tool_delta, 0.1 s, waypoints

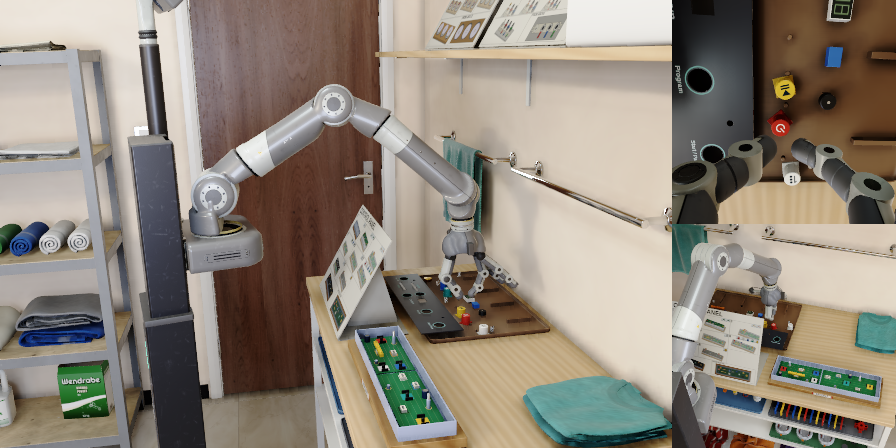R 328 641 1671, 6 100 0, 99 -6 14, 12, tips 0 -19 176, 30 115 165, 0 17 178, -30 125 157. Base. Camera 738, -1 26 97, 100 4 0

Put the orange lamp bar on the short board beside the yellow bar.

R562512505500500500500t500500500i500505495m500500500r500500500 B500500499
